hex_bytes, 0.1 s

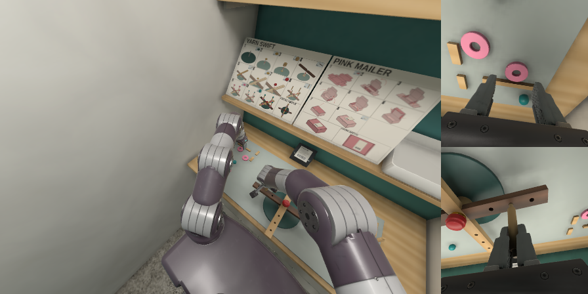R 241 669 342, 30 90 32, -73 0 69, 13. L 138 749 674, 20 95 22, -73 0 68, 57. Base. Camera 813, 0 75 66, 100 0 0

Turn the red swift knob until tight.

80280881B800800800FFF800800800800800800638800800800
